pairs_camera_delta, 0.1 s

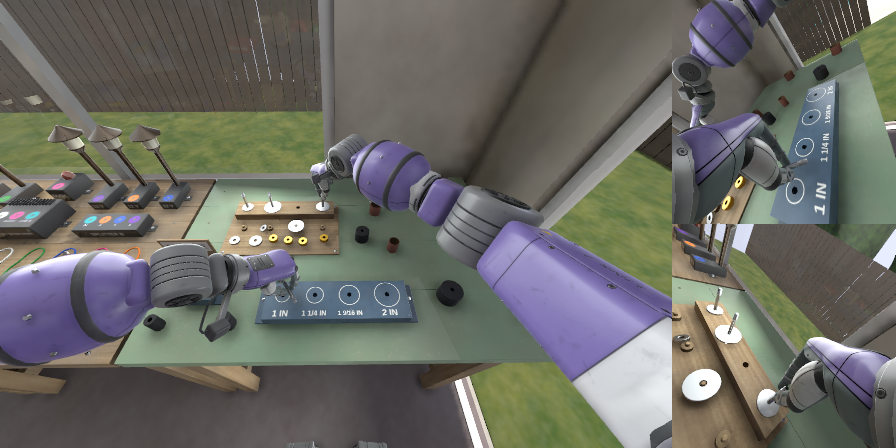R -43 -89 681, -3 63 77, -50 -68 54, 0, tips 15 38 124, 16 56 125, 7 45 65, -10 42 58. L -105 140 489, 7 59 80, -79 53 -32, 0, tips 15 -37 124, 16 -55 125, 7 -45 64, -10 -42 56. Base. Head 0 48. Camera 529, 0 -67 -74

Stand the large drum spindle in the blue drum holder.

R: position x=+0 y=+0 z=+0 grip=+1 thumb thumb_x=+1 thumb_y=+7 thumb_z=-2 index index_x=+1 index_y=-6 index_z=-2 middle middle_x=+0 middle_y=+0 middle_z=+0 ring ring_x=+0 ring_y=-1 ring_z=+1 | L: position x=-2 y=-11 z=+10 rotation rx=-2.6 ry=-4.0 rz=-8.3 grip=+1 thumb thumb_x=+1 thumb_y=-7 thumb_z=-2 index index_x=+1 index_y=+7 index_z=-2 middle middle_x=+0 middle_y=+0 middle_z=+0 ring ring_x=+0 ring_y=+0 ring_z=+0 | base forward=+0 left=+0 turn_left=+0.0
